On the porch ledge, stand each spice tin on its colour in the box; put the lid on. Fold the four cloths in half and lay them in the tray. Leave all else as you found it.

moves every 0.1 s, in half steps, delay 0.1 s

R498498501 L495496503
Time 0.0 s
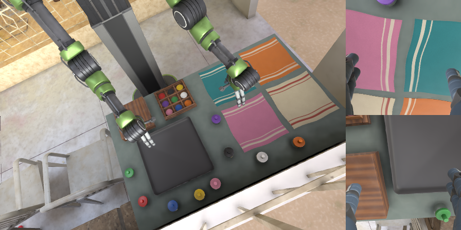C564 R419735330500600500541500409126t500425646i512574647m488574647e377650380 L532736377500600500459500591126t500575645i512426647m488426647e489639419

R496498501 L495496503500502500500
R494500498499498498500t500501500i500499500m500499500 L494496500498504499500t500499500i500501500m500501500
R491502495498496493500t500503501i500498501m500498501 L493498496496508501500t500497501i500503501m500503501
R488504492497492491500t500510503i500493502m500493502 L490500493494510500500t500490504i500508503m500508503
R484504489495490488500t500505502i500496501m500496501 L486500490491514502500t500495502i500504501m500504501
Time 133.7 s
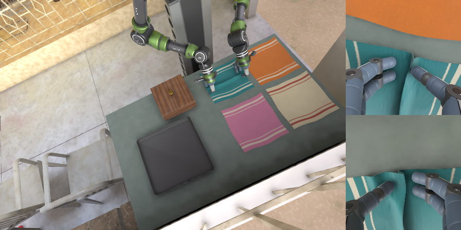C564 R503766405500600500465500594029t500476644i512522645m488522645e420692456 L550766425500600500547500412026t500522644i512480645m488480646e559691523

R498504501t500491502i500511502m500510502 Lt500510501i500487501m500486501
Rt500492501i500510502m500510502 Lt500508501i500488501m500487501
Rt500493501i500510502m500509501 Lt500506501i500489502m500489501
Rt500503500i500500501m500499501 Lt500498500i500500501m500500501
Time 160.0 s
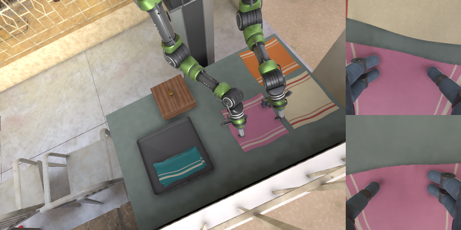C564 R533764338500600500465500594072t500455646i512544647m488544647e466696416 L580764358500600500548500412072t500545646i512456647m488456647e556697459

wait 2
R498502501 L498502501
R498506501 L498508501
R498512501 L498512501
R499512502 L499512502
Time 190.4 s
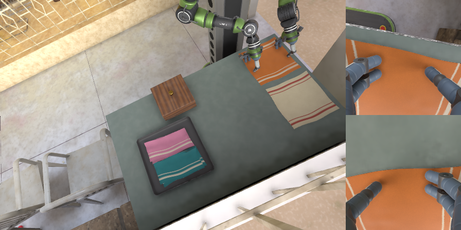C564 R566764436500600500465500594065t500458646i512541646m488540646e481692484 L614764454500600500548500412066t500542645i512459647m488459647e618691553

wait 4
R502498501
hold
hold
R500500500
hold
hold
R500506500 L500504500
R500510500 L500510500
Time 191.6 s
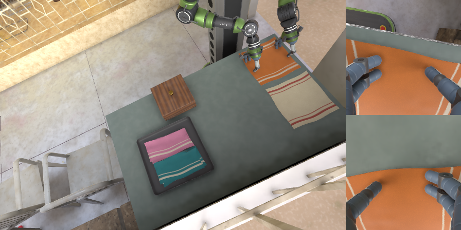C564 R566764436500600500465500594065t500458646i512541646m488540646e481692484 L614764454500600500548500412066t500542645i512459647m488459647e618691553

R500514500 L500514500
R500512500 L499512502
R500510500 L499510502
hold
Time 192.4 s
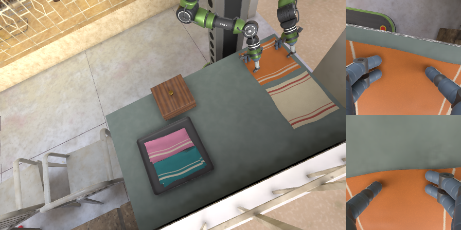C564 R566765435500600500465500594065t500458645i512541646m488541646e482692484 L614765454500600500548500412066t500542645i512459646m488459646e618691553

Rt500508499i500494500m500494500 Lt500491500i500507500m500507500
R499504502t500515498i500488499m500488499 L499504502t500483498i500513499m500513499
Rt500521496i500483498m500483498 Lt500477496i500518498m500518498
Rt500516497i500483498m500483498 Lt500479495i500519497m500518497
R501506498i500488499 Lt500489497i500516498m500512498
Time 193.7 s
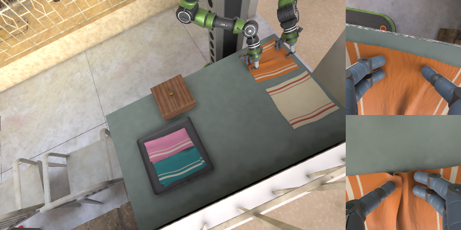C564 R566765436500600501465499594025t500480644i512524646m488521645e481692484 L614765454500600500548500412056t500536645i512464647m488464647e618691553

Ri500496500 Lt500504500
Rt500498501m500501501
Li500492500
Lm500499500
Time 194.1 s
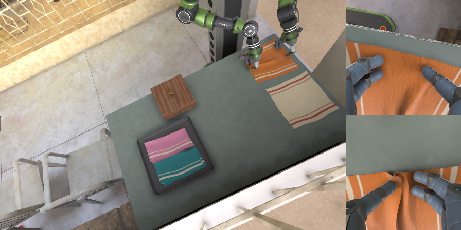C564 R566765436500600501465499594025t500480645i512524646m488520646e481692484 L614765454500600500548500412059t500537645i512462647m488461646e618691553

hold
Rt500498500i500497500 Li500494501m500500501
R501506498t500497501i500498500m500502500 L500506500i500495501m500501501
Rt500496501i500499500m500503500 Li500496501
Rt500496501i500500501 L500508500i500497501m500502500
Ri500500501
Rt500495501i500500501 L500506500i500498501m500502500
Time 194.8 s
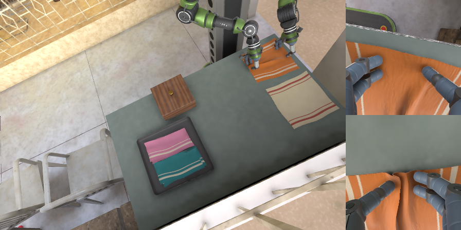C564 R566765436500600500465500594028t500478645i512524646m488523646e482692484 L614765454500600501548501412060t500538645i512461647m488461647e618691552

Rt500495501 Lm500503500
R500508500t500495501 Li500498501
Li500499501
R500506500t500495501
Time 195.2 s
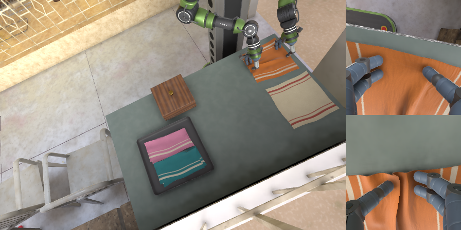C564 R566765436500600500465500594030t500476645i512524647m488523646e482692484 L614765455500600501548501412060t500538645i512461647m488462647e618691552

Lm500503500
Li500500501m500504500
hold
Ri500501500 Lt500501500
R501508498 Lt500501501i500501501
Li500501500
R501506498 Lt500500501
Li500502500m500503500
Rt500496502m500501501
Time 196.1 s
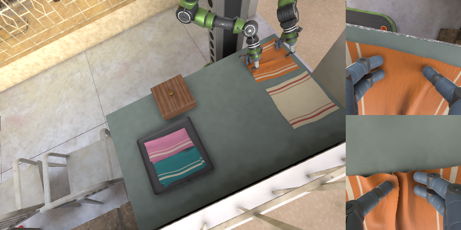C564 R566765436500600500465500594031t500475645i512524646m488523646e481692483 L614765455500600501548500412058t500538646i512462647m488464647e618691552

R501508498 Li500503500
Rt500495502
Lt500500499m500502500
R501506498i500500501 Li500504500
L502508499
R501508498 Li500504500
L502506499t500499500
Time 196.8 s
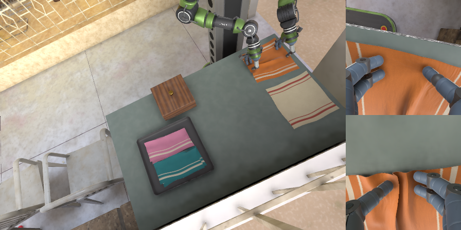C564 R566765436500600500465500594031t500476646i512524647m488524647e481692483 L614765455500600501548501412058t500538645i512462647m488464647e618691553

Rt500494501 Li500505500
R501506498m500501500
Lm500501500
Li500506500
R501508498
hold
L502508499i500507500
R501506498i500501500
hold
R501508498 L502506499
Li500508500m500499500
Lt500499500
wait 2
R501506498
Rt500494501 L502508499i500509499
hold
R501508498 L502506499
Lt500499501i500510500
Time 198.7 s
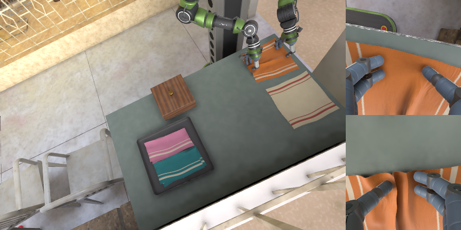C564 R566765436501600500465500594032t500475646i512524646m488524647e481692483 L614766455500600501548501412057t500538645i512463646m488464646e618691553

hold
Rt500495501 Li500507500
L501508498t500499500
R501506498 Li500506500
Rt500496501i500500501m500499500 Lt500498500i500507500m500501501
R501508498t500503499i500497500m500497499 Lt500495499i500505499m500503500
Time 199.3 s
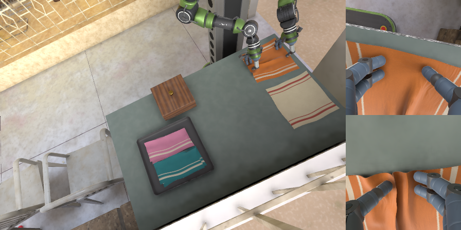C564 R566765436500600500465500594032t500475645i512524646m488524647e481692484 L614765455500600501548500412056t500537646i512465647m488464646e618691553

Rt500512496i500491497m500490497 L502506499t500486497i500511498m500510499
Rt500520492i500485495m500485495 Lt500479494i500517497m500516497
R501506498t500519493i500483495m500486496 L502506499t500479494i500519496m500519496
Rt500513495i500486496m500489497 Lt500484495i500515497m500521496
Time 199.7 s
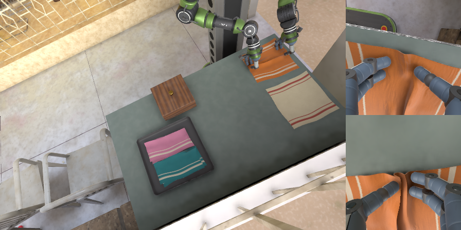C564 R566766436500600500465500594009t500489640i512516644m488513643e482692483 L614766455500600501548501412031t500521642i512476645m488470645e618691553

R501502498t500507498i500491498m500493498 Lt500493499i500508499m500513498
R500504500t500502501i500496500m500496500 L500502500t500500502i500503501m500505501
Rt500498502i500500501m500500501 L499504502t500504504i500500502m500500502
R499506502t500496503i500501502m500501502 L500508500t500504503i500499502m500499502
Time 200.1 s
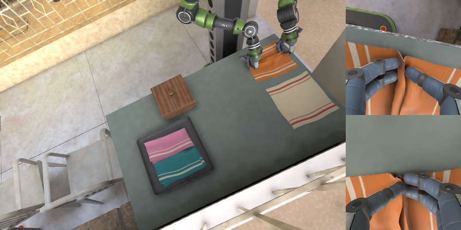C564 R566766436500600500465500594000t500494640i512509643m488509643e482692483 L614766454500600500548500412010t500512641i512486643m488485644e618691553

Rt500496503i500502502m500502502 L500508500t500503503m500498502
Rt500495503i500503502m500503502 Lt500504502i500498502m500497502
R500508500t500495503i500504502m500504502 L500508500t500504502i500497502
Ri500505503m500505502 L500508500t500505502i500496502m500496502
Rt500493503i500506503m500506503 Lt500509502i500492502m500493502
Rt500492504i500507503m500507503 L500506500t500513502i500489502m500490502
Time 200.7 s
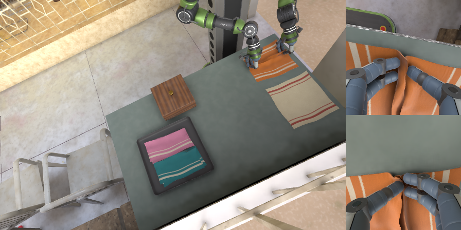C564 R566766436500600500465500594000t500492642i512509643m488508644e482692483 L614766454500600500548500412011t500513643i512487644m488485644e618691553

R500506500t500492504m500508503 Lt500513502i500488502m500489502
Rt500490504i500509504m500509503 Lt500513503i500487503m500488503
Rt500489504i500509504m500510503 Lt500512503i500487503m500488503
Rt500488504i500510504m500510503 Lt500511503i500487503m500488503
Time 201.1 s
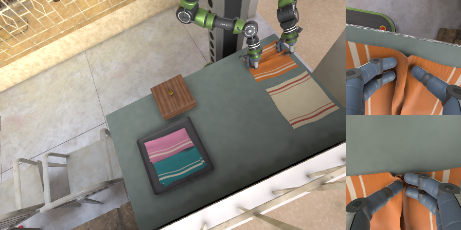C564 R566766436501600500465500594003t500490643i512510644m488510645e482692483 L614766454500600500548500412024t500521644i512481645m488480645e618691553

R498508501t500490504i500508504m500507503 Lt500508502i500492502m500493502
R498508501t500498501i500502501m500501501 Lt500499500i500500501m500500501
R498508501t500506498i500496499m500495499 L501508502t500491498i500507499m500507499
Rt500513494i500491496m500490496 Lt500484495i500512497m500512497
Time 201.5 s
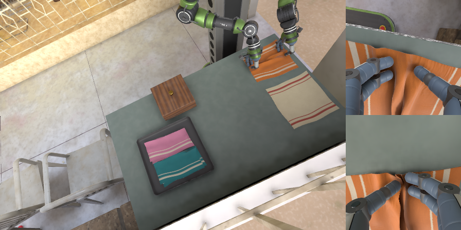C564 R566766436501600500465500594008t500487644i512511645m488513646e482692483 L614766454500600500548500412031t500525645i512477646m488477646e618691553

L501506502t500482494i500513496m500514496
Rt500512494i500490496m500488496 Lt500485494i500514496m500515495
Rt500512494i500489496m500490496 L501504498t500492497i500509498m500511497
L501504498t500499501i500504500m500504500
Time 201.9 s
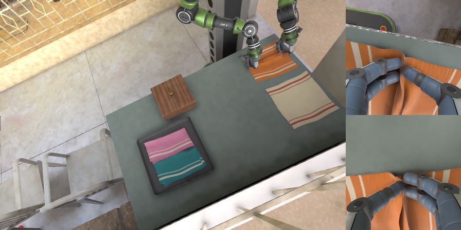C564 R566766436500600500465500594000t500494641i512509644m488508644e482693483 L614766455500600500548500412000t500507639i512490642m488490642e618691553

L500506500t500503503i500501502m500500502
R498506499i500489496 Lt500504503i500499502m500498502
Lt500504503i500498502
R498508499 Lt500504503m500497502
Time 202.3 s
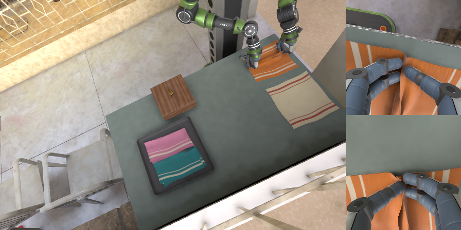C564 R566766436500600500465500594000t500494641i512508644m488508644e482692483 L614766455500600500548500412003t500510642i512490644m488491644e618691553

Lt500504502i500497502
Lm500496502
Lt500505503i500495503m500495503
L500506500t500503502i500496502m500497502
Lt500499500i500500501m500500501
R498506499 Lt500495498i500503500m500504499
Lt500497499i500502500m500502500
Lt500491496i500506498m500506498
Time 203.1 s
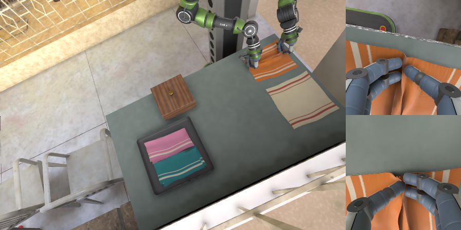C564 R566766436500600500465500594000t500494641i512508644m488508644e482692483 L614766454500600500548500412002t500509643i512490644m488491644e618691553

Lt500487493i500511496m500511496
R499508498 Lt500486493
hold
L501506498
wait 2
R498504499 L501502498t500487494
R499500498t500506498i500494498m500495498 L501498498t500493497i500506498m500506498
R499494496t500496502i500502501m500503501 L502494494t500504501i500498501m500497501
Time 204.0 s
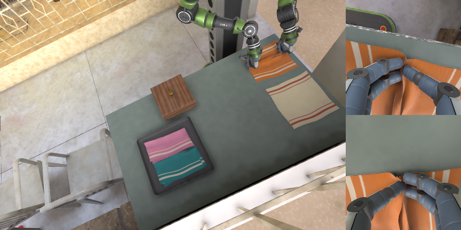C564 R566766436500600500465500594000t500494641i512508644m488508644e482692483 L614766455500600500548500412000t500507642i512490644m488492644e618691553

R502490492t500488504i500509503m500509503 L505490489t500511503i500493502m500491502
R503492489t500486504i500510503m500510503 L509490484t500517503i500487502m500485502
R505494489i500508502m500508502 L510492482t500513503m500488502
R503498490t500496500i500503500m500503500 Lt500507501i500493501m500493501
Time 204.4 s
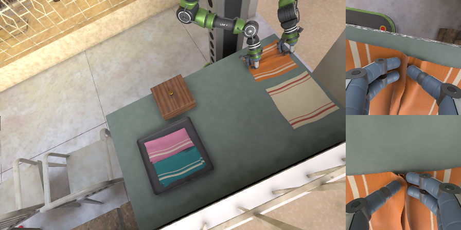C564 R566765435500600500465500594013t500485645i512514646m488514646e482693484 L614765453500600500548500412015t500517645i512485646m488484646e617691552

Rm500501500 L504500493t500502500m500498500
R501500498t500501500
hold
hold
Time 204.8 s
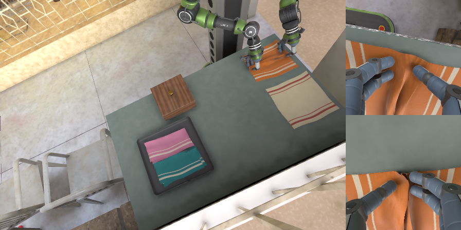C564 R567765433500600500465500594019t500481645i512517646m488518647e483693484 L615765452500600500548500412028t500523646i512478647m488478647e616692551

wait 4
L498500501
hold
hold
hold
L500490500
L500484500t500504500i500496500m500496500
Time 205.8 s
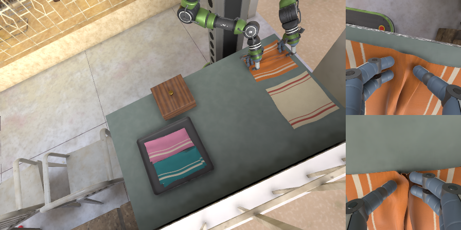C564 R567765434500600500465500594019t500481646i512517646m488518647e483693484 L615765452500600500548500412029t500523645i512478647m488478647e617692551

L501484496t500512500i500487500m500487500
L504490495t500517500i500483500m500483500
Lm500486500
hold
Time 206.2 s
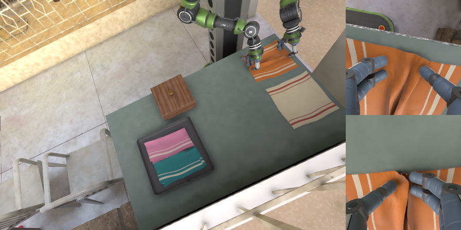C564 R567765434500600500465500594019t500481646i512517646m488518647e483693484 L616763451500600500548500412054t500536646i512465647m488465647e616692551

hold
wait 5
L500506500
L500512500
L500512500
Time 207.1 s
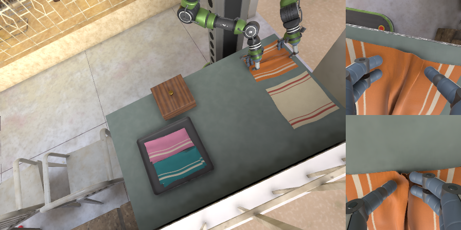C564 R567765434500600500465500594019t500481646i512517646m488518647e483693484 L616763451500600500548500412064t500541645i512461647m488460647e616692551

hold
hold
hold
hold
R500502500 L498504501
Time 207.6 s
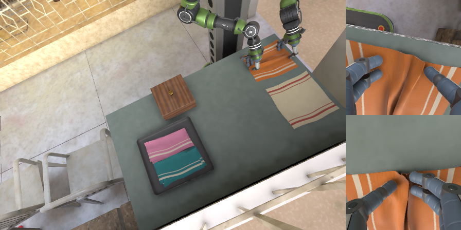C564 R567765434500600500465500594019t500481646i512517646m488518647e483693484 L616764451500600500548500412064t500541645i512461647m488460647e616692550

R500506500 L498510501
R500510500 L499514502
R499510502 L500514500
R499512502 L500512500
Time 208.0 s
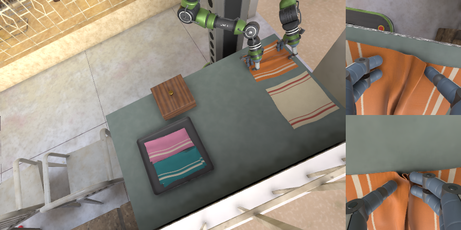C564 R567765433500600500465500594019t500482645i512518646m488518647e483693484 L616765451500600500548500412064t500541645i512460647m488460647e616692550

R499510502t500499500 L500512500
R499508502 L500510500
L500508500
R500506500 L499506502t500496499i500503500m500503500
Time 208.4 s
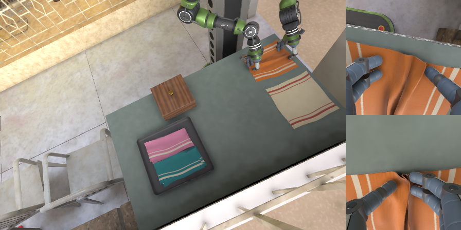C564 R567765434501600500465500594019t500481645i512517646m488517646e483693484 L616766451500600501548501412064t500541645i512460646m488460646e616692549

Ri500501501 Lt500487498i500510499m500510499
Rt500500501 Lt500479496i500516498m500516498
L499504502t500478495i500519497m500519497
L500504500t500482495i500520497m500519497
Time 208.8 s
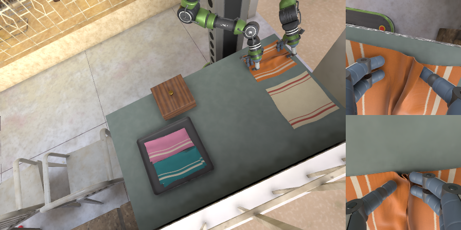C564 R567765434501600500465500594019t500481645i512517646m488517647e483693484 L615766451500600501548501412042t500526643i512467645m488467645e616692550

L499504502t500489498i500515498m500514498
R499506502 L499504502t500496501i500508500m500508500
L499504504t500501503i500504501m500503501
Rt500499501 Lt500503502i500502501m500500501
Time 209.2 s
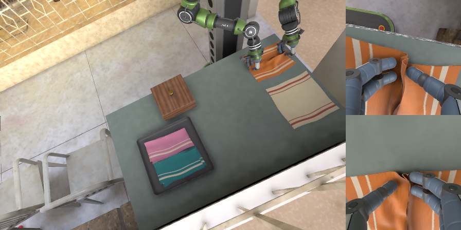C564 R567765433500600500465500594019t500482646i512518647m488518647e483693484 L615766451500600500548500412014t500513641i512481644m488484643e616692550

L499506504t500507503i500498502m500496502
Rt500503499i500498500m500497499 Lt500508503i500496502m500494502
Rt500508497i500494498m500494498 L499508504t500508504i500495503m500493503
Rt500514494i500489496m500489496 Lt500503502i500497502m500498502
